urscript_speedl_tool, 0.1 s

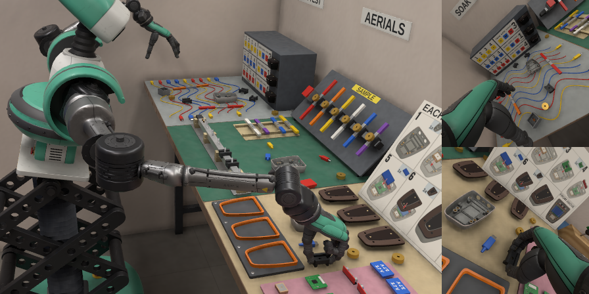R 240 653 856, 0 100 0, 96 0 27, 27, tips 15 24 124, 24 66 125, 6 65 126, -10 40 64, -21 39 58. L -214 498 1903, 0 100 0, -96 0 -28, 96, tips 15 12 123, 21 -106 124, 4 -106 125, -13 -107 122, -28 -104 102. Base. Camera 670, 1 42 91, 100 -4 0

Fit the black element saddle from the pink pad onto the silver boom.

speedl(in_tool([0.000, 0.001, -0.046, 0.00, 0.00, 0.00]), a=5) # right
rq_move(224) # right
set_thumb([0.000, 0.000, 0.000]) # right
set_index([-0.003, -0.007, -0.011]) # right
set_middle([-0.004, -0.009, -0.010]) # right
set_ring([0.000, 0.000, -0.022]) # right
set_little([0.001, 0.006, -0.018]) # right
speedl(in_tool([0.000, 0.000, 0.000, 0.00, 0.00, 0.00]), a=5) # left
rq_move(0) # left
set_thumb([0.000, 0.000, 0.000]) # left
set_index([0.000, 0.000, 0.000]) # left
set_middle([0.000, 0.000, 0.000]) # left
set_ring([0.000, 0.000, 0.000]) # left
set_little([0.000, 0.000, 0.000]) # left
set_base([0.000, 0.000, 0.00])
